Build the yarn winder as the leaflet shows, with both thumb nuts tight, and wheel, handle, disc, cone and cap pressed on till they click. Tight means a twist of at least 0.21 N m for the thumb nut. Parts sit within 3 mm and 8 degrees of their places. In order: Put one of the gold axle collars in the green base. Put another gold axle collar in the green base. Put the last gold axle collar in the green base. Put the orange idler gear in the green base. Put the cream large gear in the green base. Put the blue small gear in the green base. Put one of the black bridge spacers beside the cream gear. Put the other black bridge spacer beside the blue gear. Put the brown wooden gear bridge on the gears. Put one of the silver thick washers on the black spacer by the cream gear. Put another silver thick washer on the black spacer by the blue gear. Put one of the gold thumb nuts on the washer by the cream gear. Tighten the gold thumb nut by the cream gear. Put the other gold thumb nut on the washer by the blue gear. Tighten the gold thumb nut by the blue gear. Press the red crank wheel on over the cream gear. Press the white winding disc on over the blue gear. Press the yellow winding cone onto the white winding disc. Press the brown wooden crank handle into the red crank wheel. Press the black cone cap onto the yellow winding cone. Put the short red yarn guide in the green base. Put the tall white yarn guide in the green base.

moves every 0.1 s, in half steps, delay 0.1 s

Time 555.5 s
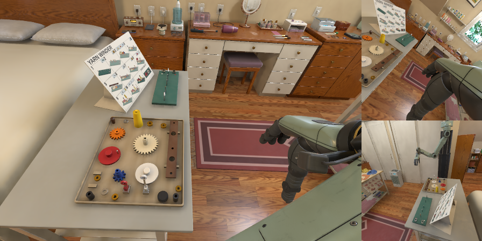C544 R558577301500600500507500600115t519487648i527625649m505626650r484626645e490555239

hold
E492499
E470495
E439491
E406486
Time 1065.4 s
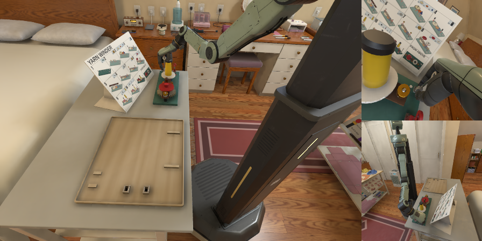C544 R482642525495599491401496512006t520537648i521569651m508554576r486552568e551580453

Rt500493500i499510499m500498509r501497508
Rt500498500i500503500m500499507r501499506
Rt500502500i500498501m500501504r500500504
Rt500503500m500500503r500500503
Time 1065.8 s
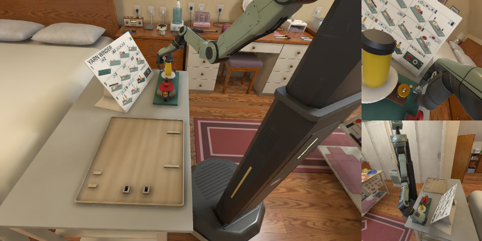C544 R482642525495599491401496512020t520529648i520582650m508553586r487548577e551580453

Rm500500502
R500490500m500500502
R500476500m500500502
R500458500t499496500i499504499
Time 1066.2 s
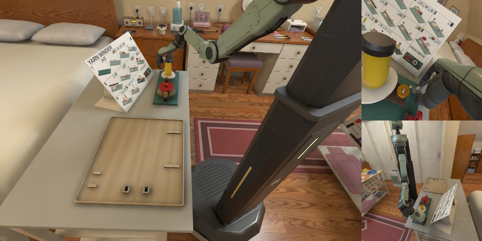C544 R482641525495599491401496512017t520531648i520581650m508553589r487548580e551580453

R501444498t500493500i499507499
R507430498500502500500t500490500i499510500
R514418496500504500500t500489500i500511500
R528414492501508498500
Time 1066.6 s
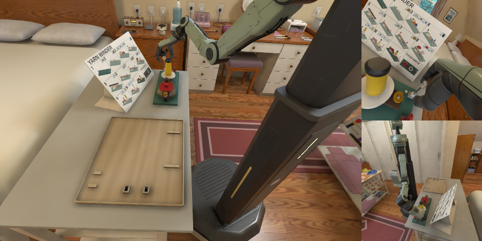C544 R483627524495600492401496513029t519523648i519589650m508553590r487548580e552581453

R540418489503512497500i500505500
R553424486503516497500t500498500
R564432483501518496500
R573444480501520496500
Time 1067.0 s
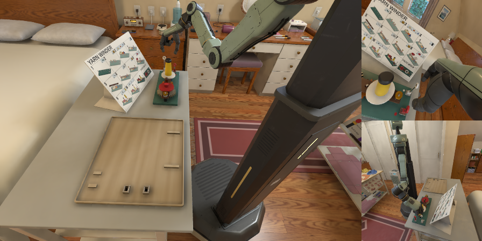C544 R493609522496600495403497523038t519517648i520596650m508553590r487548580e555585449

R577458478504522495500
R573470480504522495500
R564480483502518494500
R551488485499514494500
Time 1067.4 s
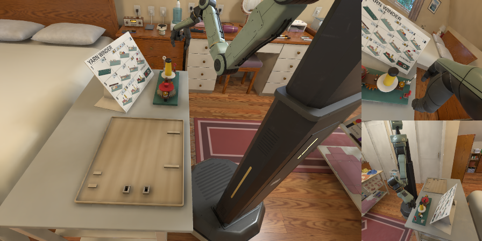C544 R509600517497600500408498539038t519517648i519596650m508553590r487548580e562590444

R539496491500512497500
R524498496500508497500
R510500498
hold
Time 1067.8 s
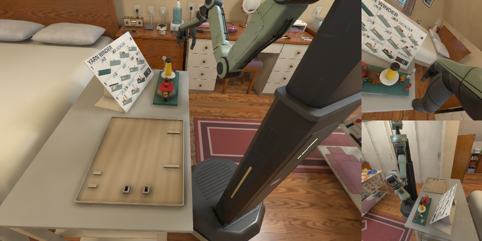C544 R517599516499600500411499545038t519517648i519596650m508553590r487548580e565593440

hold
hold
hold
hold
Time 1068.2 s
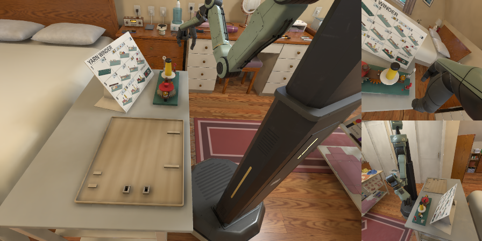C544 R517599516500600500411500545038t519517648i519596650m508553590r487548580e565593441

hold
hold
hold
hold
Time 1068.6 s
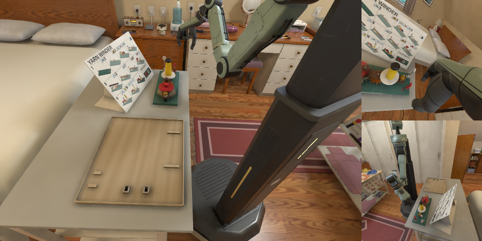C544 R517599516500600500411500545038t519517648i519596650m508553590r487548580e565593441

hold
hold
hold
hold
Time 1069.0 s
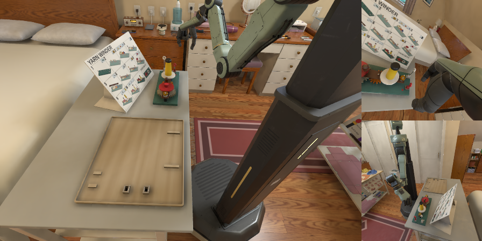C544 R517599516500600500411500545038t519517648i519596650m508553590r487548580e565593441

done
